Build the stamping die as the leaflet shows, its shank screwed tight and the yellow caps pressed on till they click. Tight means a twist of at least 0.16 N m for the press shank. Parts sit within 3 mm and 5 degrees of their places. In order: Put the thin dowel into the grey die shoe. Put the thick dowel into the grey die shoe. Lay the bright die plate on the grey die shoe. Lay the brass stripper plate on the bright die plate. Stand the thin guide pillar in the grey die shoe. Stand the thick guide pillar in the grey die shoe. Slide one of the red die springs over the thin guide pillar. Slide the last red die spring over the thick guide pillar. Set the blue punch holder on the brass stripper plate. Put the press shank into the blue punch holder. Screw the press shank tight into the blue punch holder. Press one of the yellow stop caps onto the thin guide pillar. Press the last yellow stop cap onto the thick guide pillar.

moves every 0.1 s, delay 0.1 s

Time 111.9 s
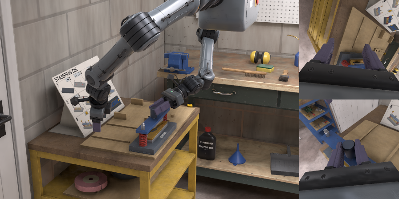C520 R503677712420538453449500586030e570614809 L451672668491582557513444582070e495566584

R500500500500500500500
hold
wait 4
R500500500500500500516 L500500500500500500474
hold
hold
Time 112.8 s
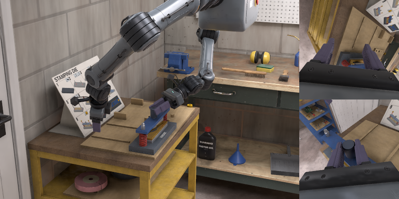C520 R503677712420538453449500586030e570614809 L451672668491582557513444582070e495566584

R500500500501500499500
hold
R500500500500500500500
R500500500
R504499502 L502500502500497499500
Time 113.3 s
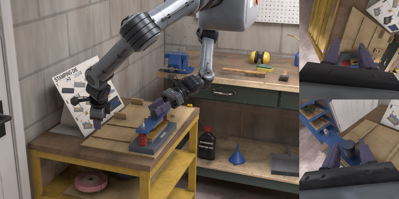C520 R503677712420538453449500586046e570614809 L451672668491582557513444582044e495566584

R509496506 L505499505499494498500
R515494509 L509499508498490497500
R518493511 L512499511498486495500
R513488513498503498500 L514499513498484494500
R505483516495508494500 L515498514497483494500
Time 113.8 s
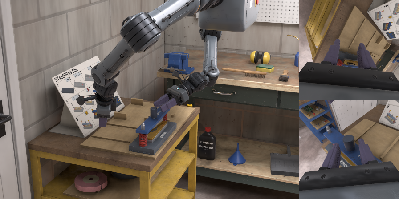C520 R510674716420539454450500586046e574612813 L455671672486584553494446584044e495566584

R500483521493511492500 L515498514497483494500
R500486525491512491500 L515498514497483494500
R499491526491513490500 L516499514497482494500
R498497525491513490500 L516498513498482494500
R498501524491513490500e505491510 L516498513498483494500
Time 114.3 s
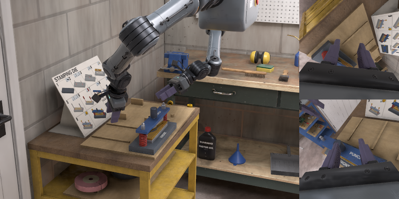C520 R510667728419546464469518593046e581607821 L463670679481588543464453580044e494569586

R499504524492513490500 L515499513497483494500
R498506526492513490500 L515499514497483494500
R498508528491513490500 L515498513497482494500
R497508528491513490500 L516498513497482494500
R497507528491513490500 L516498514497483494500
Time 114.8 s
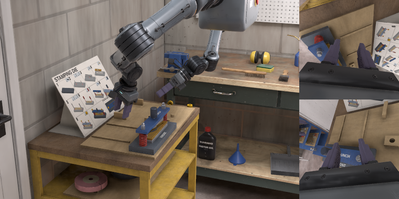C520 R509670743421557476500539592046e584602826 L472669687478593531432463563044e490575592

R498508528491512489500 L516499513497483494500e486514525
R498508528492512489500 L516499514497482494500
R498508528492513490500 L516498514497482494500
R499508527491513490500 L517498513497482494500
R500508527491513489500 L517499513497482494500
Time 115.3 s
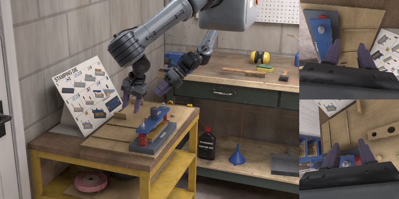C520 R507675758429569484531550581046e587595832 L481668694481596520411474538044e483584606

R500508527492513489500 L517499514497483494500e487510537
R502508527492513490500 L516498514497483494500e482501539
R503508527491513490500 L516498513497482493500e480494540
R505507526491513489500 L517499512497482493500e482491539
R505506525491513489500 L516499512497482494500e484489538
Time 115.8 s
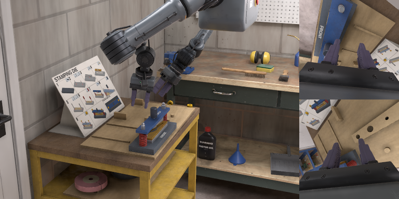C520 R508679773440579488559553561046e590588837 L490667702487599510401486508044e475587625

R506507525491512490500 L515499512497482494500e486487535
R508508526491512490500 L515499511497482493500e488485532
R509508526491513489500 L516500512497484494500e491488530
R510507525491513489500 L516501513498486495500e495492529
R510507524491513489500 L517503514498489496500e496494527
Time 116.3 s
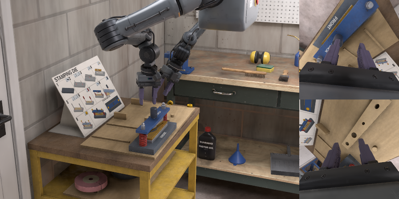C520 R512683787454588487581547535046e592581841 L499667708496600502403497476044e468580644

R510507524491513490500 L516505513499492497500e498494526
R510507524492513490500 L510504509499496498500e499496517
R510507525492513489500
R509507524491513489500
R510506524491512490500
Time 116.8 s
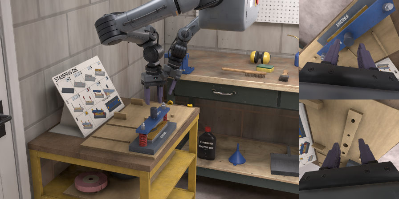C520 R518687801468593482594533506046e593577842 L504669713500600499406500467044e467578654

R510506524491512490500
R509507523492513490500
R508508520492513490500
R508510518491512489500
R507514520492511491500
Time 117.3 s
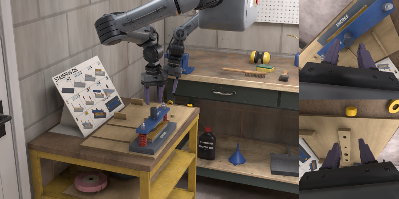C520 R522690812480594473597516481046e592577843 L504669713500600500406500467044e467578654

R506519523494509493500
R507521520496506494500 L501500500
R503520514497504496500e487509495
R501513507499503498500e491505497
hold
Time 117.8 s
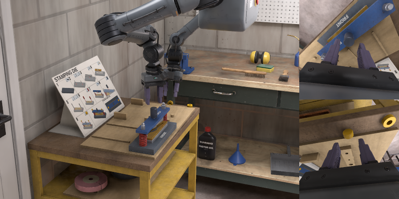C520 R525701823488593465594500465046e586582840 L504669713500600500406500467044e467578654

R501501500500500500500
hold
R500500500
hold
L500505500
L500511500e499499502
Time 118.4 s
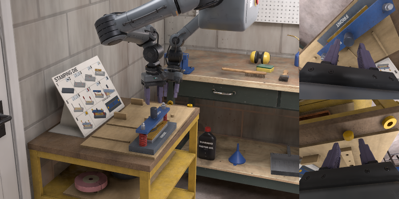C520 R525701823487593465594500465046e585582840 L504669713500600500406500467044e467578654

L500516500e499497505
L499519500e501502503
L500517500501499500500e502505500
L500512499
L499506500
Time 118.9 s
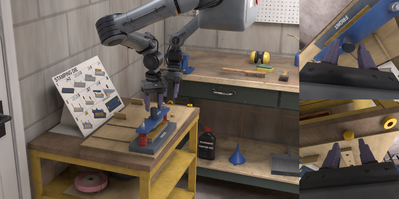C520 R525701823487593465594500465046e585582840 L504677713500600500406500466044e467579656

L500502500
hold
hold
L500500500500500500460
L500500500500500500460
L500500500500500500460
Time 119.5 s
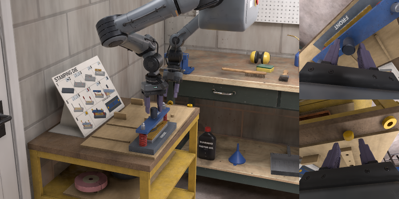C520 R525701823487593465594500465046e585582840 L504679713500600500406500466044e467580655

hold
L500500500500500500460
L499500500500501501471
hold
L499500500500511500500
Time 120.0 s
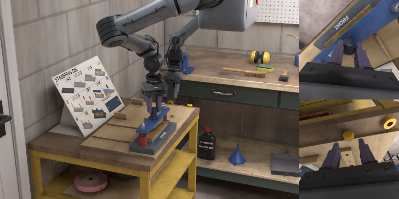C520 R525701823487593465594500465046e585582840 L504679713500600501406500467029e468580656

L499500500500524500500
L499500500500537500500
L499500500500545500500e496487510
L499500500500549501500
L500500500500551501500
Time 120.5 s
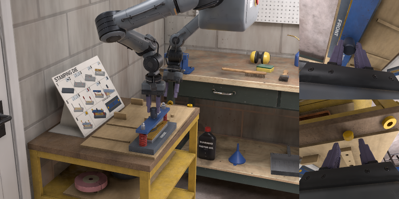C520 R525701823487593465594500465046e585582840 L504679713500600500404500527029e466576658

L500500500500551501500e497486512
L500500500500551501500
L500500500500550501500
L500500500500550501500e498485514
L500500500500551501500
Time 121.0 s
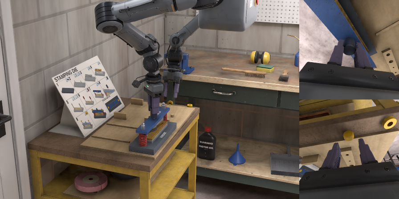C520 R525701823487593465594500465046e585582840 L504679713500600500467500594029e465569664

L500500499500551501500e500495505
L500500499500550500500
L500500499500550500500e500500500
L500500499500551500500e500503497
L500500499500551500500e500502498
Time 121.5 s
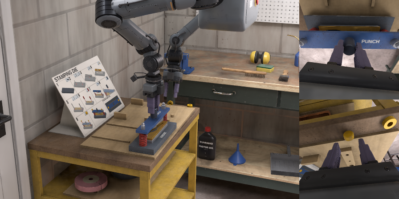C520 R525701823487593465594500465046e585582840 L504679713500600500558500581029e464565668

L500500499500551500500e500500499
L500500498500551500500e500500499
L500500498500550500500e500499500
L500500498500550500500e499499499
L499500498500551500500e500503496
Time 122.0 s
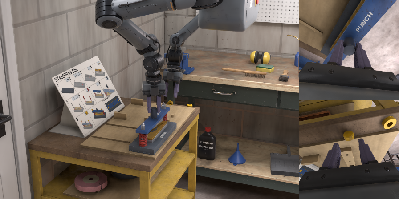C520 R525701823487593465594500465046e585582840 L504679713500600500600500499029e464565668

L499500498500551500500
L499500498500550500500e500499500
L499500498500550500500e499498499
L499500498500551500500e500502497
L499500498500551500500
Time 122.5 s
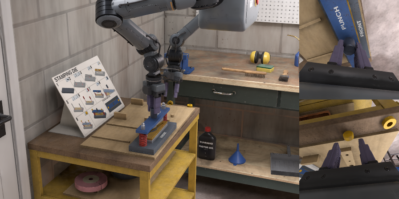C520 R525701823487593465594500465046e585582840 L504679713500600500556500417029e464565668

L498500499500544500500
L498500499500536500500
L498500499500522500500
hold
hold
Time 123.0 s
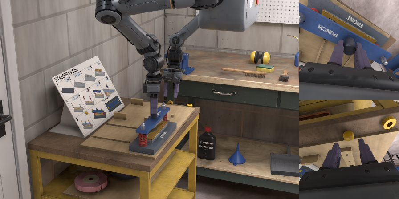C520 R525701823487593465594500465046e585582840 L504679713500600500496500400029e464562671

L499500499500500501513
hold
hold
hold
hold
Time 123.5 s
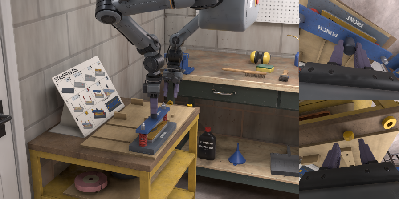C520 R525701823487593465594500465046e585582840 L504679713500600500495500400033e464562671

L499500500
L500500501500499500500
L500500500500489500500
L500500500500475500500
L500500500500462500500
